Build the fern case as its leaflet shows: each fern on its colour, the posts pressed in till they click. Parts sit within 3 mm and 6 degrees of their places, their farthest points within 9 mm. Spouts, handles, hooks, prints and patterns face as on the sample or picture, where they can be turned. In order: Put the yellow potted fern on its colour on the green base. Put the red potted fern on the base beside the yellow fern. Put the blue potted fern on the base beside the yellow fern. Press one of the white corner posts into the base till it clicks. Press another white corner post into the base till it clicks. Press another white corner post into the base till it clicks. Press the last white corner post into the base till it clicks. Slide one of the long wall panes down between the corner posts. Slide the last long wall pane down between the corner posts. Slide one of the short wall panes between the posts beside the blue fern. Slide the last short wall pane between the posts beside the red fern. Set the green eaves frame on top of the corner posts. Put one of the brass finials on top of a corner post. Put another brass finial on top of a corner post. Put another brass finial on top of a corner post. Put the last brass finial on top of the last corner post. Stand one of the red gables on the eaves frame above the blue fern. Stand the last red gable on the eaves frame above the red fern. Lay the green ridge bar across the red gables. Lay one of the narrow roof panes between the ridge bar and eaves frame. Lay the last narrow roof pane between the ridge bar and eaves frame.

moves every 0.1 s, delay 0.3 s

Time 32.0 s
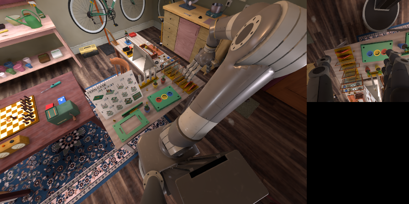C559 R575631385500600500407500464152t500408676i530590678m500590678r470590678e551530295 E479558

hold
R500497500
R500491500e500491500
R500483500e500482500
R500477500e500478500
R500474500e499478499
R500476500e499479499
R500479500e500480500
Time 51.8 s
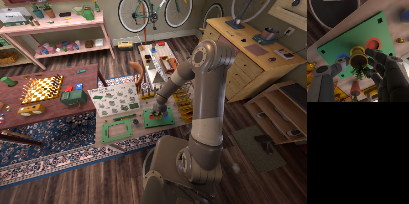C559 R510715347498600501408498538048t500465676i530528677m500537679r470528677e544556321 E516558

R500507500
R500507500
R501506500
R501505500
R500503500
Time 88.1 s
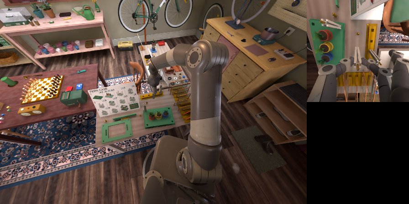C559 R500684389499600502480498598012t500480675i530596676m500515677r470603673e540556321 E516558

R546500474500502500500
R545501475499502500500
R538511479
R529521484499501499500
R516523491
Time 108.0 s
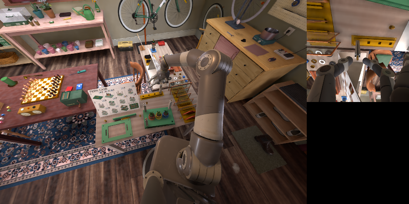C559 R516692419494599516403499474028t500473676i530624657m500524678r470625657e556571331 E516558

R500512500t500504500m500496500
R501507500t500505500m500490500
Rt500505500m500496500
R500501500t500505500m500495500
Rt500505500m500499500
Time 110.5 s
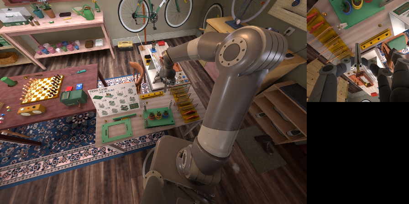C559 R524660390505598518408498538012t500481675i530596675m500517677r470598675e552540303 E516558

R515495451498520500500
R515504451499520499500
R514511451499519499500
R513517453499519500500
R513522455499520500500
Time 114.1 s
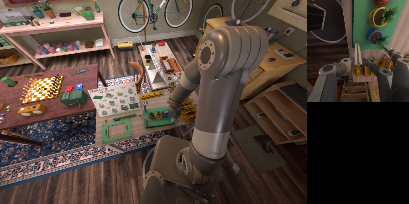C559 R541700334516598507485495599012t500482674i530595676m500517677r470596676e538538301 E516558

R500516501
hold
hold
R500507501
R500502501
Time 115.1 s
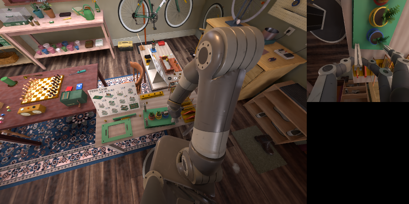C559 R541701333516598507485496599012t500481674i530595676m500516676r470594676e537538301 E516558

hold
R500498500t500513495m500481492
R500499500t500501500m500499500
R500500499t500499500m500501500
Rt500498500m500502500
R500500500t500497499m500503499
R500498500t500496499
R500491500m500502500
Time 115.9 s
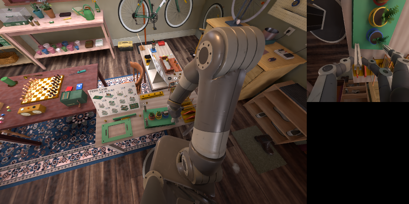C559 R541701334516598507485495599016t500479676i530595676m500518678r470594676e537538301 E516558

R501485499t500498500i500512494m500503500r500513494
R501484499t500499501i500517491m500503501r500519489
R500486500t500499501i500517490m500503501r500518489
R500492500t500499501i500516489r500514490
Ri500513490r500512491
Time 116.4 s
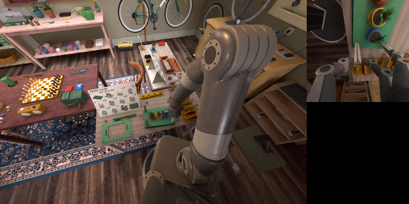C559 R541697334516598507485495599023t500475675i530598675m500521677r470598675e540536297 E516558

R500500500i500509493m500501500r500509493
Ri500505496
Rt500499500m500501500
Rt500490503i500496503m500510503r500496503
Rt500469507i500486511m500531506r500485511
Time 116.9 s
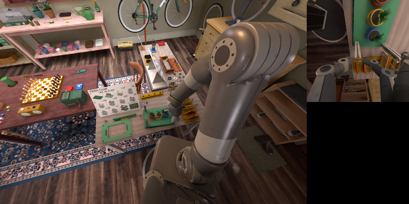C559 R541693334516598507485495599027t500473676i530622659m500524678r470622659e542534293 E516558

Rt500448504i500479515m500545504r500476516
Rt500445497i500474515m500551497r500474515
Rt500464494i500479511m500537494r500480510
Rt500480494r500489505
Rt500489496i500495502
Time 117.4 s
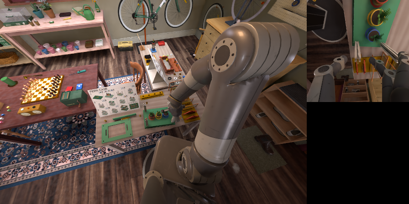C559 R541693334516598507485496599083t500446683i530612667m500553684r470610668e542534293 E516558

hold
R500498500t500498499
R501490501
R501481503500500501500
R504474515500499502500
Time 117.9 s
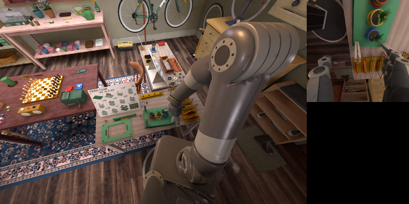C559 R541693334516598507485496599152t500407676i530591678m500590678r470591678e542534293 E516558

R508472529500499502500t500504500i500496500m500496500r500496500
R510481542500499502500t500512500i500488500m500489500r500488500
R511494550500498502500i500488500m500489500r500489500
R512501554500498503500t500509499i500489499m500490499r500490499e521516531
R513502554500499503500t500507499i500489499m500490499r500490499e521519531
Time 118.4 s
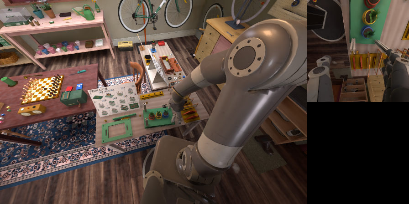C559 R542683341514599508484495599152t500409676i530589678m500589678r470589678e547530286 E516558

R514502553501499502500t500507500i500489500m500489500r500489500e518520529
R512502553501498502500t500507500i500487500m500488500r500488500
R512502553501498502500t500507500i500487500m500488500r500488500
R512502553501499503500t500508499i500488500m500488500r500488500
R513502553501499503500t500508499i500488500m500488500r500488500
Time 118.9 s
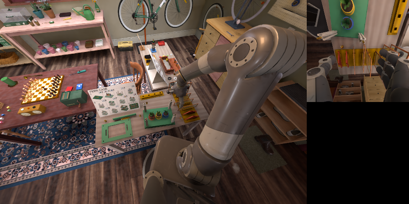C559 R549682369509599507481495598123t500424676i530569678m500570678r470570678e557539300 E516558

R512502553501498502500t500509499i500488500m500488500r500488500
R512502553501498502500t500510500i500488500m500488500r500488500
R512502553501499502500t500511500i500488500m500488500r500488500
R512502553502499502500t500511500i500488500m500488500r500488500
R512502553502498502500t500511500i500488500m500488500r500488500
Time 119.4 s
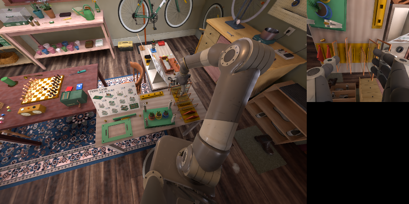C559 R556683399504600507479494598093t500435676i530550678m500551678r470551678e565554316 E516558

R511503549501498502500t500512500i500488500m500488500r500488500
R510506544501499502500t500512500i500488500m500488500r500488500
R507510529t500512500i500488500m500488500r500488500
R503513514502500501500t500512500i500489500m500488500r500488500
R501509505t500512500i500495500m500494500r500495500
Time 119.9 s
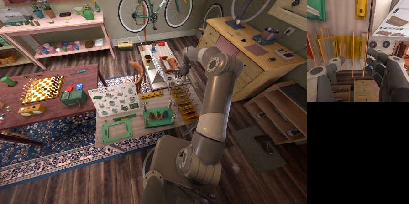C559 R562685427499600507476493597059t500451676i530532678m500533678r470533678e567576331 E516558

Rt500512500i500496500m500495500r500495500
Rt500512500
R500500500t500512500
Rt500502499i500498499m500498499r500498499
Rt500508497i500495498m500494498r500494498
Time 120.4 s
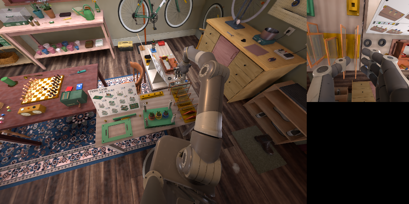C559 R564690435498600508476491597028t500468676i530519678m500519678r470520678e566587337 E516558

Rt500502500i500501500m500499500r500499500
Rt500507498i500498499m500497499r500498499
R501500500t500512496i500495498m500495498r500495498
R504504501497499499500t500499501i500501501m500502501r500502501
R507510503495499498500t500498501i500502501m500502501r500502501
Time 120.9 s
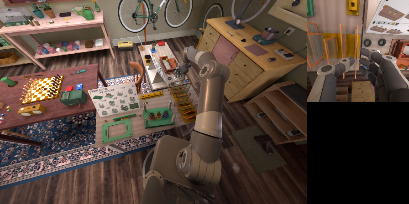C559 R564690435498600509476491597012t500479674i530515677m500514677r470514677e566587336 E516558

R506517503495500499500t500496503i500504502m500505502r500504502
R504520502496500499500
R503521500
R500521500m500501500r500501500
R499518500
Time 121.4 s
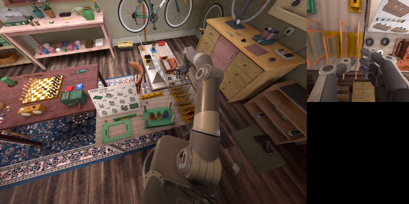C559 R566694436499600503475497597010t500482675i530516677m500515678r470515678e564595339 E516558

R499514500t500503500i500497500m500496500r500496500
R500508500t500505500i500495500m500495500r500495500
R500504500i500495500m500494500r500495500
R501501500503500501500t500505500i500495500m500494500r500494500
R501501498506500502500t500505500i500495500m500494500r500495500
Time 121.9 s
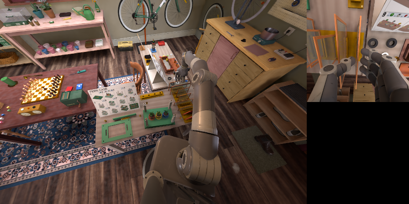C559 R567704436500600501475499597011t500482676i530516678m500516678r470516678e563604342 E516558

R501499497505500501500t500502500i500495500r500496500
Rt500507497i500497498m500496498r500497498
Rt500516492i500493496m500493496r500493496
Rt500523488i500490495m500489494r500489494
Rt500521489
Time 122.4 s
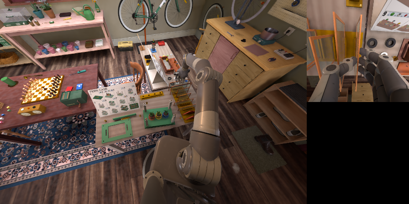C559 R567705436498600507475493597000t500486677i530510679m500509679r470509679e566598340 E516558

Rt500521489i500489495m500488495r500489495
hold
R500499500
R500498500
hold
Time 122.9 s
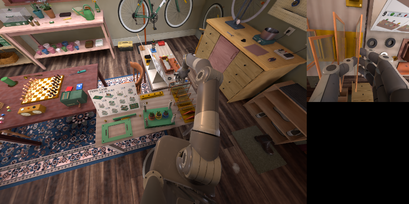C559 R567705436498600507475493597000t500488675i530509678m500509678r470508678e566598340 E516558

hold
hold
R500491500
R500482500e504490495
R500474499
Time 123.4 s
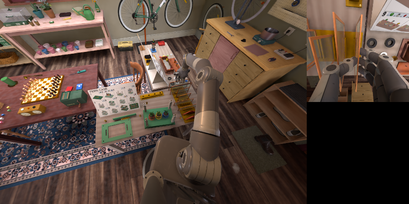C559 R567705436498600507475493597000t500488675i530509678m500509678r470508678e566598340 E516558

R501468499
R500457499
R498450498500501500500
R493448492
R487451485500501501500
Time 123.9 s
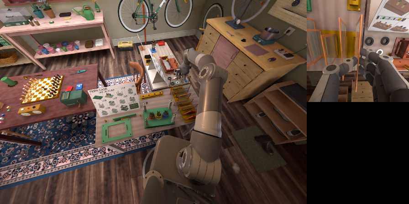C559 R567692436498600507475492596000t500488675i530509678m500509678r470508678e567592338 E516558

R480459476500502501500
R475467468
R470477463500501500500
R468485460500501500500
R467489459499502500500
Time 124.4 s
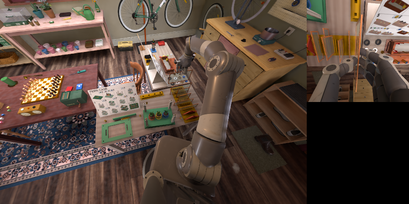C559 R560667428498600509477491597000t500488675i530509678m500509678r470508678e566571329 E516558

R466488459499502500500e491469473
R466488459
R467489459500501500500
R467489459500502501500
R466489459
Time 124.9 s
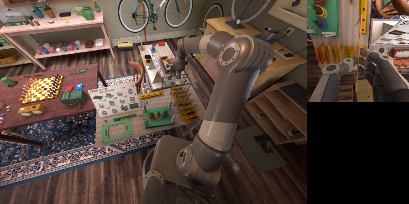C559 R542659406499600509480490598000t500488675i530509678m500509678r470508678e561550313 E516558

R467489460499501500500
R467489460500501500500
R466489459500501500500
R467490460500502500500
R471501464
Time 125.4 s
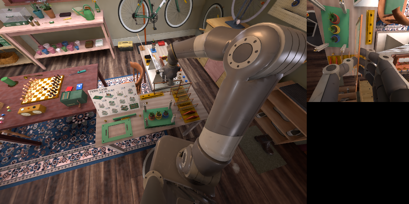C559 R523653383499599510483489598000t500488675i530509678m500509678r470508678e553536296 E516558

R477513471499501501500
R486518483
R495516494
R499510499
R500503500500500500500
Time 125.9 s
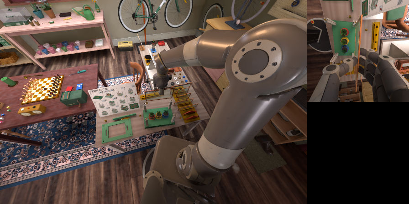C559 R508654364499599511485489598000t500488675i530509678m500509678r470508678e545529284 E516558

hold
hold
hold
hold
hold
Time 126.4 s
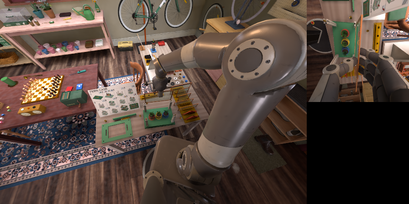C559 R507658364499599511486489598000t500488675i530509678m500509678r470508678e545530286 E516558

R500500500
hold
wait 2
R500505500500500501500
R501511500
R501513501501500502500
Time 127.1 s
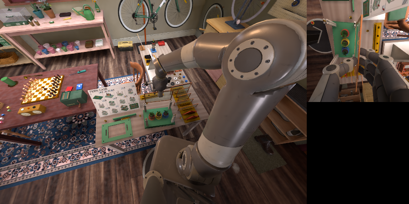C559 R507658364499599511486489598000t500488675i530509678m500509678r470508678e545530286 E516558

R500511501501500502500
R501508500
R501506500
R501503500
hold
